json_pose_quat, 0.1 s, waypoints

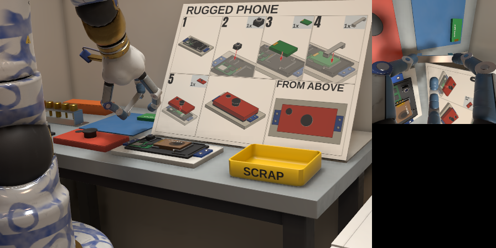R 497 4 74, 55 -2 -84, 60 -69 40, 59, tips 0 -40 147, 37 23 147, -25 15 144. Camera -543 -471 329, 91 33 -26, 32 -94 -6
{"arm": {"position": [0.497, 0.004, 0.074], "rotation": [0.119, 0.883, 0.372, 0.259], "gripper": 0.059, "thumb": [0.000, -0.040, 0.147], "index": [0.037, 0.023, 0.147], "middle": [-0.025, 0.015, 0.144]}}

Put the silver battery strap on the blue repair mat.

{"arm": {"position": [0.544, 0.068, 0.047], "rotation": [0.035, 0.914, 0.391, 0.107], "gripper": 0.044, "thumb": [0.000, -0.030, 0.145], "index": [0.029, 0.011, 0.145], "middle": [-0.024, 0.014, 0.144]}}
